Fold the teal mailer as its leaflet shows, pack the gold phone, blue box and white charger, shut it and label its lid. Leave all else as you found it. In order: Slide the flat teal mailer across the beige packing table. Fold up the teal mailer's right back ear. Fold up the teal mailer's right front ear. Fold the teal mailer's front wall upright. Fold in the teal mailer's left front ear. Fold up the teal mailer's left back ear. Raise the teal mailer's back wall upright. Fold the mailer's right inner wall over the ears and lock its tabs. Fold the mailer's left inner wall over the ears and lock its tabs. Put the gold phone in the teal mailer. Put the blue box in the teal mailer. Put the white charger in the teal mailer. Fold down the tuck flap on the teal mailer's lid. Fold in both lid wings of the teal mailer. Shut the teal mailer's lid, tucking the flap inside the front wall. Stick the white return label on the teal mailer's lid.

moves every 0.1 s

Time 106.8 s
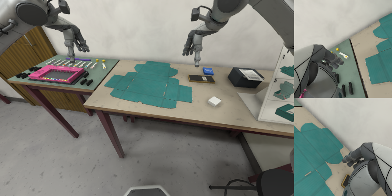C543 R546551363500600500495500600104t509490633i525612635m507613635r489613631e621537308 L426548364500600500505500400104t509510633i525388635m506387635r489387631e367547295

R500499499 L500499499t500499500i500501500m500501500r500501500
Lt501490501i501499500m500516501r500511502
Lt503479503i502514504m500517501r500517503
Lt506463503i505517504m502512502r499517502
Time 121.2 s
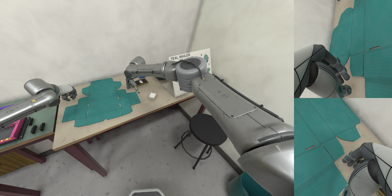C543 R472631406514598484436521574104t509490633i525612635m506613635r489613631e541555332 L366631379461589523450500414010t516463634i525437635m507437635r489436631e352578261

L495507501501501502500
hold
hold
hold
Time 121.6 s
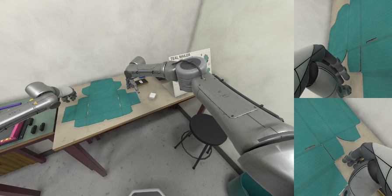C543 R471631406514598484436521574104t509490633i525612635m506613635r489613631e541555332 L364633380459588524449500414010t516463634i525437635m507437635r489436631e352579261

hold
L502498499
R501499498
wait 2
R501511498 L501511500
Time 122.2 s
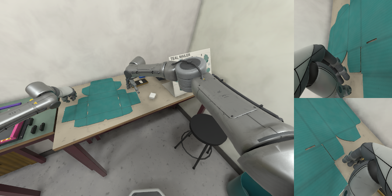C543 R471631406514598484436521574104t509490633i525612635m506613635r489613631e540555332 L365633380459588524449500414010t516463634i525437635m507437635r489436631e352579261

R500522499 L501522500
R501522500 L500522500
R501513499 L500513500
R499504494 L505504498
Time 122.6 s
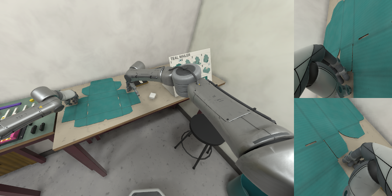C543 R471639406513598485436520574104t509490633i525612635m506611635r489613631e538561331 L365641381460588524449500414009t516463634i524438635m507437635r489436631e354584262

R498503489 L510501494
R501502481499501500500 L512501486500502500500i501498501
R508502472499503499500m502500501 L511501477500505500500i501497501
R512502468499503499500e527485504 L512501471499507500500
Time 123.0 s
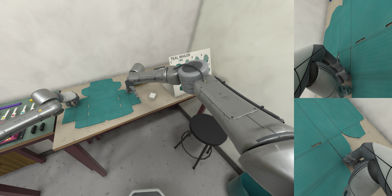C543 R471639400513598486437519576104t509490633i525613635m506617634r489613631e546557333 L369641376460588526446501416010t516463634i524437635m507437635r489436631e352584257

R512502468498503499500m502496502e521485502 L512502471499507500500i502498501
R511502469497503499500m501494502 L512502473499506500500e492488484
R511502470497504499500 L512502474499506500500i501498501e493487484
R510503470498504499500m500493501 L512502472499507500500i501498501
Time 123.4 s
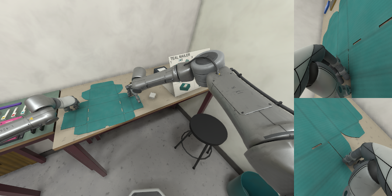C543 R475638388512598485441519579104t509490633i525613635m507615635r489613631e556550334 L374640365463588530438501421010t516463634i525437635m507437635r489436631e348578249

R511503470498503499500m500494501 L513503472499507499500
R511502470497503499500m500494501 L509505482
R510502471497504499500 L502504494
R509503471498504499500i501499501 L496486504
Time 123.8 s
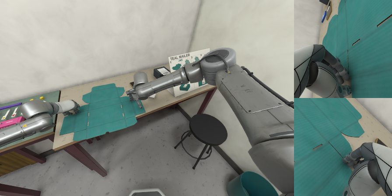C543 R478639377511598484446519582104t509490633i525613635m507612636r489613631e564548334 L377641359465588533433501425010t516463634i525437635m507437635r489436631e346576245

R509503471498503500500 L492469509i501497501
R511502468498503500500e513498498 L495473507i499500500
R512503468498504499500i500499500m500497501 L500492501
R507505479 L501500498i499501499
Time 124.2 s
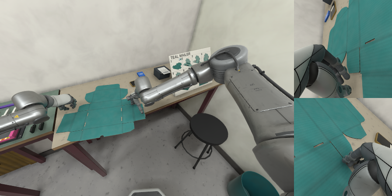C543 R482637365509598485450518585104t509490633i525611635m507612635r489613631e571545333 L375631361465588532433501425011t516463634i525435636m507437635r489436631e345567246

R503504493 Li500501499
R503489504i500502499m500497501
R504473509i500504499
R503475507m500502500
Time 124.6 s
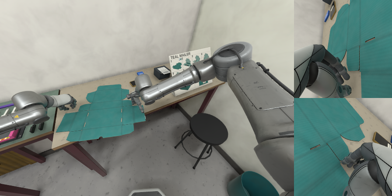C543 R483632365510598483451519585103t509490633i525608636m506609636r489613631e572542332 L375631361465588531433500425010t516463634i525436635m507437635r489436631e346567246

R501489501m500503499
hold
R501499499
hold
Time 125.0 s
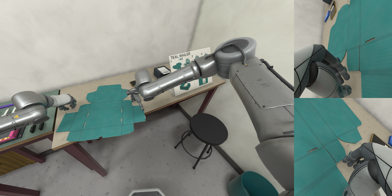C543 R483629366510598483451520585104t509490633i525613635m506612635r489613631e571540332 L375631361465588532433501425010t516463634i525436635m507437635r489436631e346567246

hold
hold
R502499499
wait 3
Rt500504501i500502499m500501500
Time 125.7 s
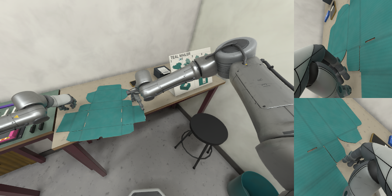C543 R483629366510598482451520585104t509490633i525613635m506612635r489613631e571540332 L375631361465588532433500425010t516463634i525436635m507437635r489436631e346567246

Rt504525505i501513494m500509499r500503499
Rt510564500i503529483m499524495r498515495
Rt517592480i504538474m499540485r495528488
Rt517583467i503531475m498536482r494534479
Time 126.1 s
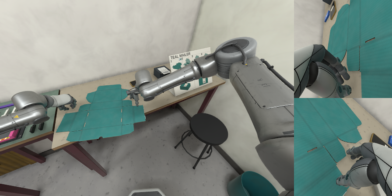C543 R483629366510598482451520585061t522568628i528643617m506647626r485636623e571540332 L375631361465588532433501425010t516463634i525436635m507437635r489436631e346567246

Rt511550470i502519482m499525482r495521485
Ri501507492m499512489r497511491
Rt502507493i500503496m500506494r498507493
Rt501505495i500502497
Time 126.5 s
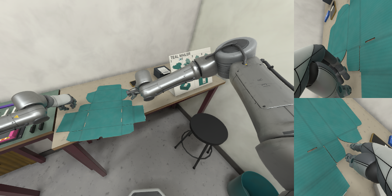C543 R483629366510598482451520585040t530602604i529652609m505665611r481655607e571540332 L375631361465588532433501425010t516463634i525436635m507437635r489436631e346567246

R505500494500495501500m500501499 L508499502497502499500
R513500484500488502500r500501499 L521499508492507496500
R519500477501483504500 L530498512488510494500
R521501474501481504500 L533497513487511493500
